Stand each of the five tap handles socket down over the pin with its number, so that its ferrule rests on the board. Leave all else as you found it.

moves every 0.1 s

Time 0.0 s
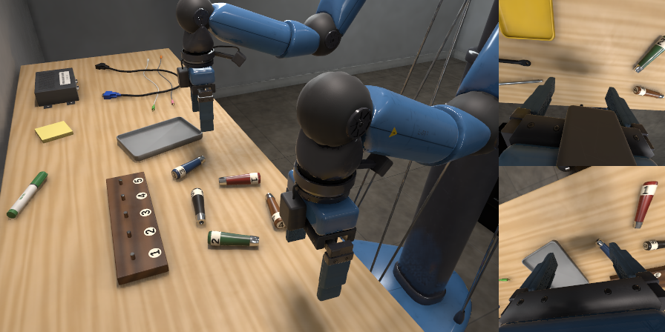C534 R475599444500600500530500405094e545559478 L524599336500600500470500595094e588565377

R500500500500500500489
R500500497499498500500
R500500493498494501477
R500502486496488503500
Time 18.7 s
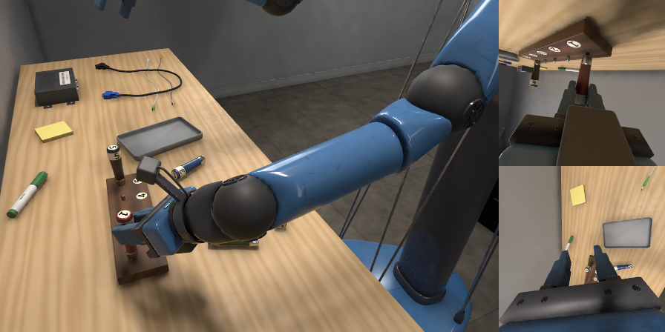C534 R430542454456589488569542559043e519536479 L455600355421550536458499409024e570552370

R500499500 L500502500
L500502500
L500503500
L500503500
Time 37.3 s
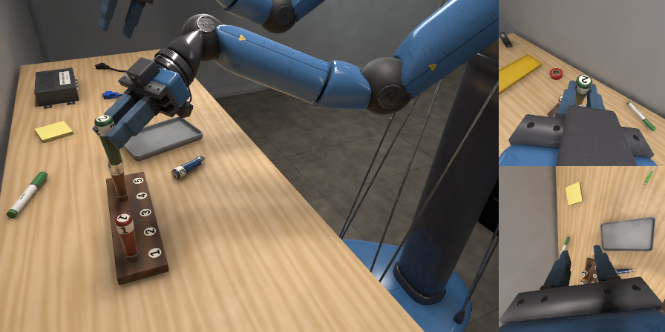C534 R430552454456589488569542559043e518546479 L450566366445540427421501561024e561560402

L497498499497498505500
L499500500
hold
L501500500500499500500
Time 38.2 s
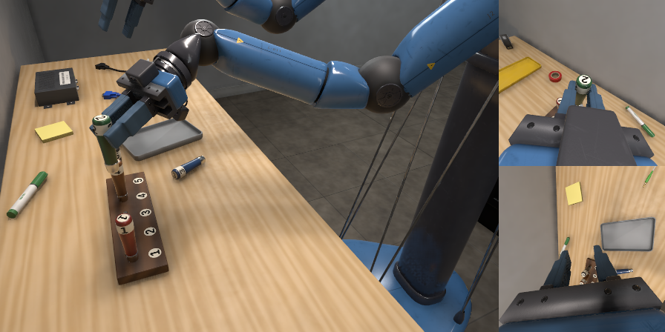C534 R430553454456589487569542559043e518547479 L449567366444537426420500560024e560560403

R501517500e500517500 L501517500e500517500
R500523500e501521500 L500522500e501520500
R500525500e501522500 L500524500e501521500
R500523500e500521500 L500523500e501521500
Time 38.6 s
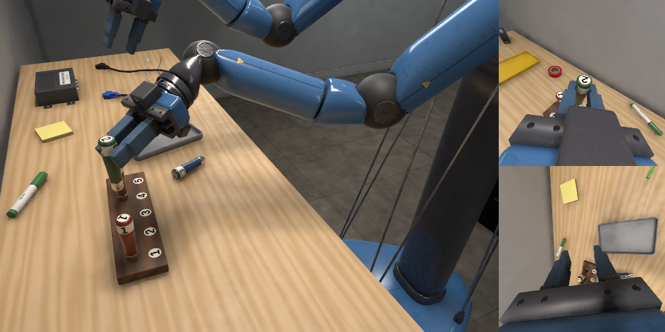C534 R430562454456589488569542559043e519555480 L450577366445537426420500560024e561569403

R500520500e499520500 L500520500e500520500
R501518500e499519500 L500518500e500520500
R501519501e500520500 L501519500e500520500
R500519500e500519500 L501519500e500520500
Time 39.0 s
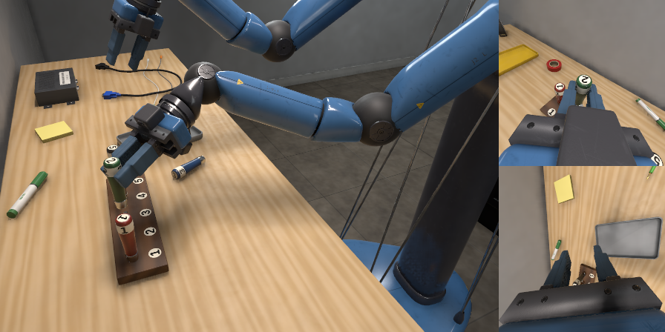C534 R430571454456589488569542559043e519565480 L450586366444537426420500560024e561578403

R500519500e499519500 L500519500e500520500
R500519500e499520500 L500519500e500520500
R501518500e499519500 L500518500e500520500
R501514500e498517499 L500514500e499519500
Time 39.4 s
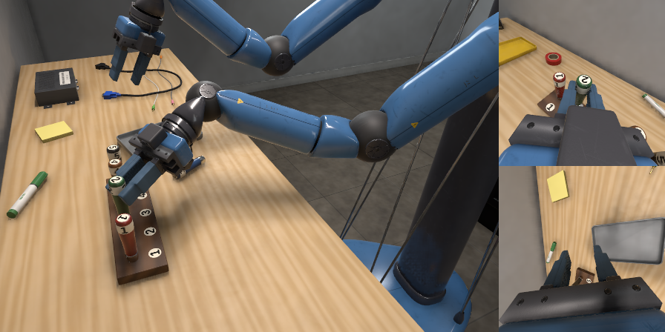C534 R430580454456589488569542559043e519573480 L449595366444537426420500560024e561586402

R500507500e498511499 L500507500e499513500
hold
hold
hold
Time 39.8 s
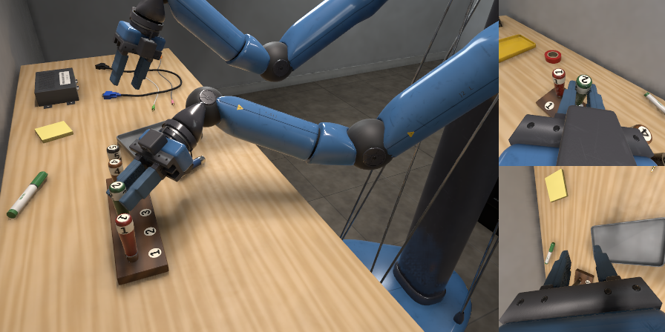C534 R430582454456589488569542559043e518576479 L449596366444537426420500560024e560590403

hold
hold
L501501500
L501503500
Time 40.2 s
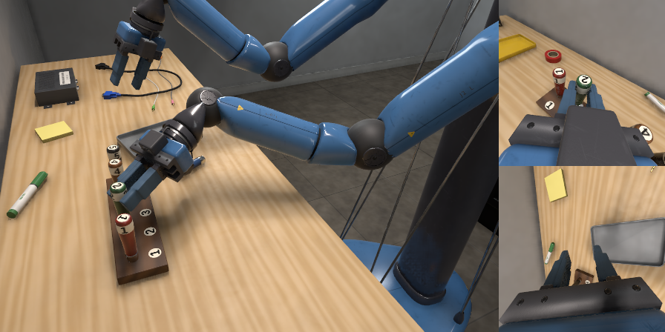C534 R430582454456589488569542559043e518576479 L449597366444537426420500560024e560590403

R501500500 L501504500
L501504500
L501504500
L500503500
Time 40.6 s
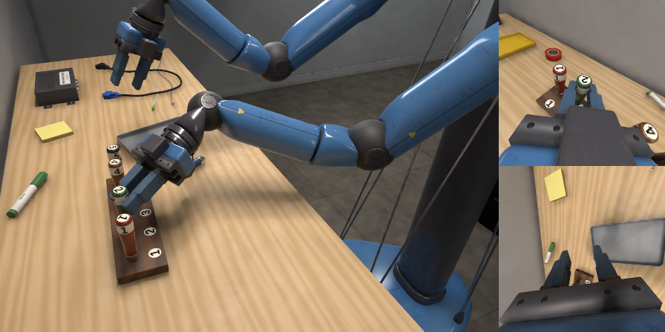C534 R430582454456589488569542559043e518576479 L450599366445537426420500560024e561590402

L500503500
L500502501
L500502501
L500501500
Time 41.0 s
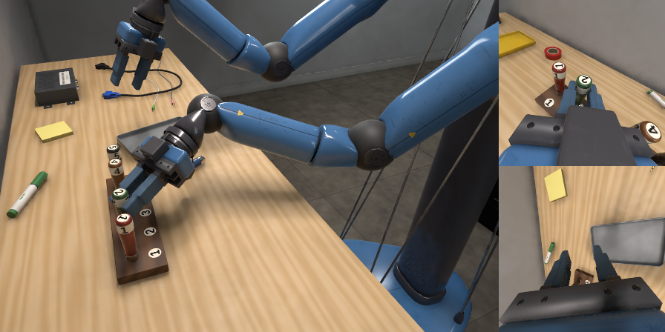C534 R430582454456589488569542559043e518576479 L450600366445537426420500560024e561590403

L501502500
L501502500
L500502500
L500502500
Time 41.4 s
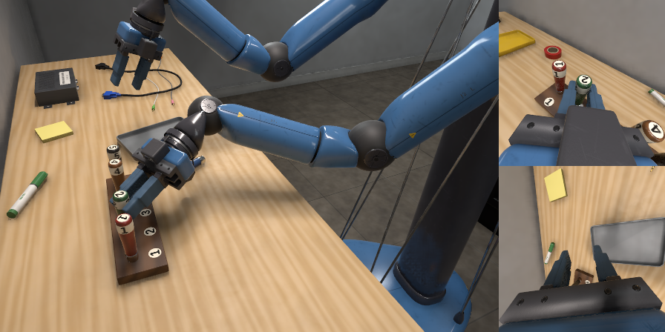C534 R430582454456589488569542559043e518576479 L450601366444537426420500560024e561590402

L500503500
L501503500
L501502500
hold
hold
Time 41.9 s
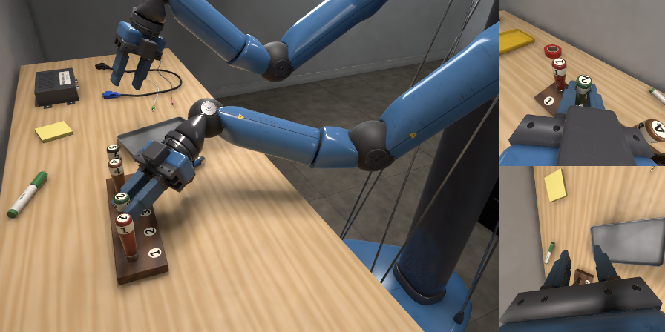C534 R430582454456589487569542559043e518576479 L450602366444537426420500560024e561591402

L500500500500500500519
hold
hold
hold
hold
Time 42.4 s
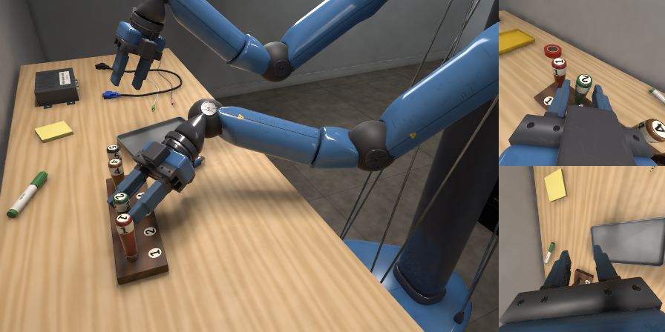C534 R430582454456589488569542559043e518576479 L450602366444537426420500560043e561591402

hold
hold
hold
hold
L503497504
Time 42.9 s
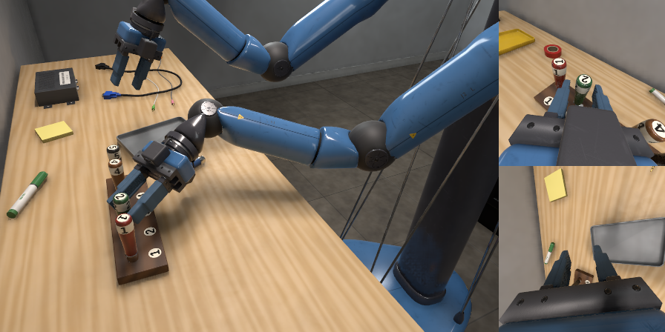C534 R430582454456589488569542559043e518576479 L450602366444537426420500560043e561591402

L506494508
L509493511
L510493513501500500500
L509495514503500498500
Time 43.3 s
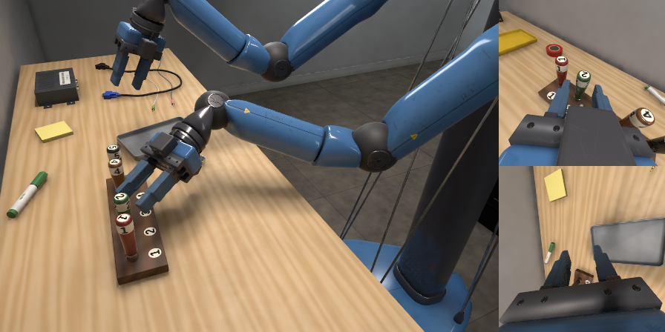C534 R430582454456589488569542559043e518576479 L453599370444538426420500560043e564593404

L508497517506500495503
L507502523513500490500
L506507528519500485505
L507509533522500482500
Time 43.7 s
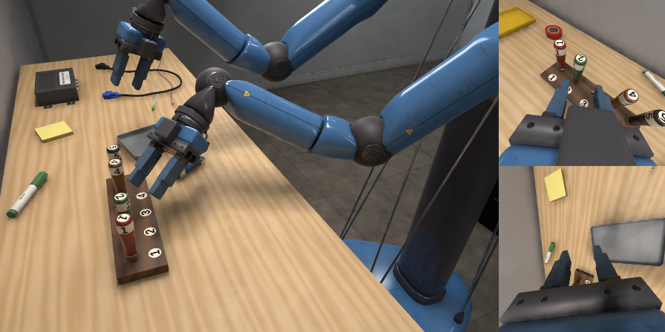C534 R430582454456589488569542559043e518576479 L456600380451558435420500560048e560590407

L509509537524500481500
L510509539526501480500
L510509539526501480500
L510509539526500480500
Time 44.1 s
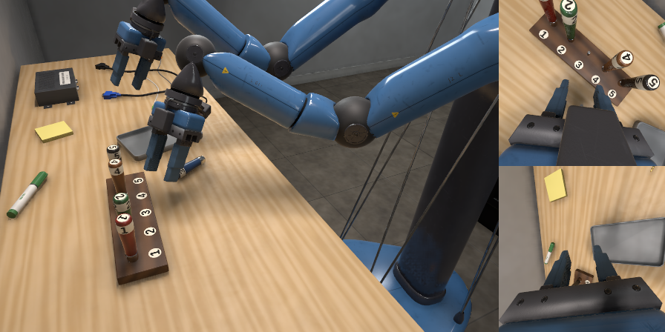C534 R430582454456589488569542559043e518576479 L460605397472589463421500561048e551579408

L510508539526500480500
L511506538525500480500
L511506537524500481500
L509506531521500484500
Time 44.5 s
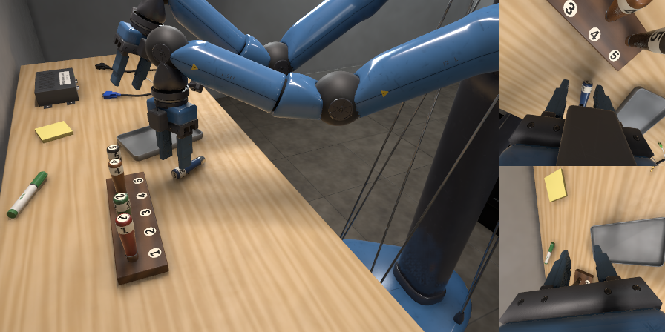C534 R430582454456589488569542559043e518576479 L464608414500600499421501562048e542566406

L507505523517500488500
L504505515511499492500
L503504509506499496500
L501502504503500498500
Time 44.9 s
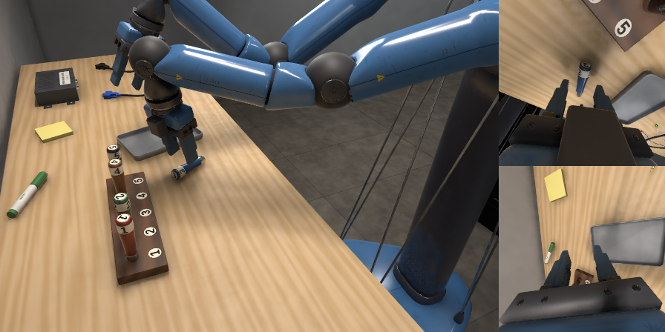C534 R430582454456589488569542559043e518576479 L466610422513598517421500561048e538559405

hold
hold
hold
L501507500
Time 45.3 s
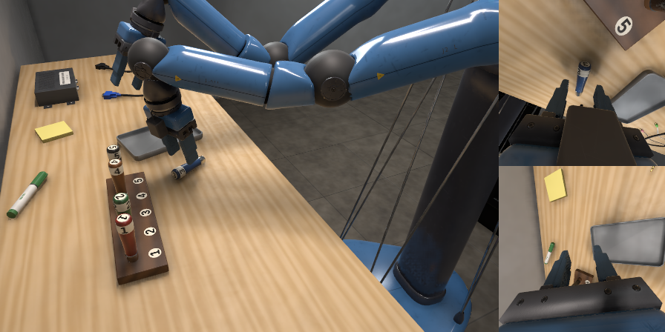C534 R430582454456589488569542559043e518576479 L466610422514597518421500561048e538558405

L500514500
L500518499
L500518499500500501489
L500516500
